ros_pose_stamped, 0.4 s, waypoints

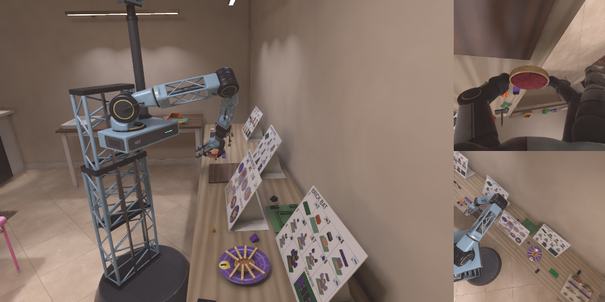R 84 658 95, -50 18 -85, -64 -74 22, 73, tips 0 -50 176, 30 111 168, 0 47 178, -30 111 168. Base. Camera 1153 -839 792, -50 80 -34, 85 53 -2
pose: {position: {x: 0.0844, y: 0.6578, z: 0.0952}, orientation: {x: 0.891, y: -0.360, z: -0.277, w: 0.010}}
gripper: {position: 0.0732}
thumb: {thumb_x: 0.0000, thumb_y: -0.0499, thumb_z: 0.1761}
index: {index_x: 0.0303, index_y: 0.1109, index_z: 0.1679}
middle: {middle_x: 0.0000, middle_y: 0.0466, middle_z: 0.1779}
ring: {ring_x: -0.0303, ring_y: 0.1106, ring_z: 0.1679}
base: {forward: 0.0000, left: 0.0000, turn_left: 0.000}

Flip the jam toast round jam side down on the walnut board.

pose: {position: {x: 0.0860, y: 0.6614, z: 0.1035}, orientation: {x: 0.818, y: -0.501, z: -0.281, w: 0.031}}
gripper: {position: 0.0583}
thumb: {thumb_x: 0.0000, thumb_y: -0.0467, thumb_z: 0.1760}
index: {index_x: 0.0303, index_y: 0.1105, index_z: 0.1681}
middle: {middle_x: 0.0000, middle_y: 0.0422, middle_z: 0.1774}
ring: {ring_x: -0.0303, ring_y: 0.1107, ring_z: 0.1673}
base: {forward: 0.0000, left: -0.0001, turn_left: 0.000}
